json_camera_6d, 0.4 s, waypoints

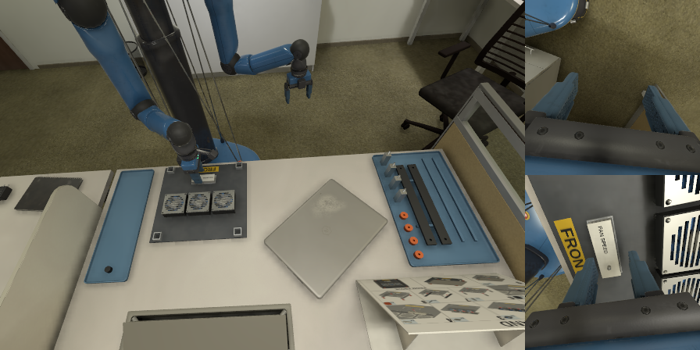R -242 0 973, 7 57 82, 4 82 -58, 44. L 162 -355 1170, 8 57 82, 96 -26 8, 90. Base. Camera 1598, -6 -56 -83
{"right": {"position": [-0.242, 0.000, 0.973], "rotation": [0.997, -0.068, -0.032, 0.037, 0.817, -0.575], "gripper": 0.044}, "left": {"position": [0.162, -0.355, 1.170], "rotation": [-0.258, -0.781, 0.569, 0.963, -0.258, 0.082], "gripper": 0.090}, "base": [0.000, 0.000, 0.000]}

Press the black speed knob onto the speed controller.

{"right": {"position": [-0.338, 0.084, 0.898], "rotation": [0.997, -0.071, -0.037, 0.036, 0.809, -0.587], "gripper": 0.044}, "left": {"position": [0.162, -0.355, 1.170], "rotation": [-0.258, -0.781, 0.569, 0.963, -0.258, 0.082], "gripper": 0.090}, "base": [0.000, 0.000, 0.000]}
